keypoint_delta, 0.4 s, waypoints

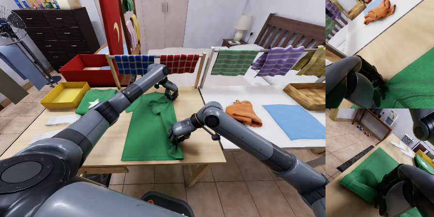R 73 506 257, -9 100 -2, -99 -9 -7, 0, tips 18 43 119, 25 60 123, 6 60 123, -14 59 121. L 53 507 565, -5 100 0, -99 -5 -9, 0, tips 19 -43 119, 25 -60 123, 6 -61 123, -14 -61 121. Base. Head 15 47. Camera 1304, 0 73 68, 100 0 0

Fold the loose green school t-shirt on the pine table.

R503501500506500500497499500t502516493i499485495m500493498r500497500 L504500501504500500495499499t502482492i499516495m500508498r500504500 B500500500
